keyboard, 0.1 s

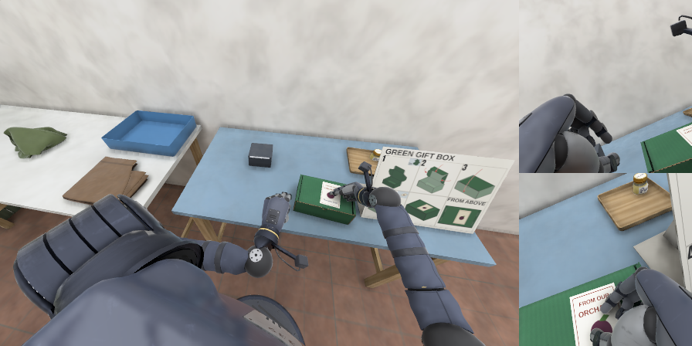R 307 576 416, -60 71 36, 73 30 62, 11, tips 15 29 124, 15 66 126, 7 44 75, -10 41 66, -21 39 60. L 100 504 318, 41 62 67, -9 76 -64, 5, tips 15 -32 124, 16 -61 125, 6 -43 74, -10 -40 66, -21 -39 60. Base. Head 35 48. Camera 675, 0 74 67, 100 0 0

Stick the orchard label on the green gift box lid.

R> a2 s10 z3 L> x1
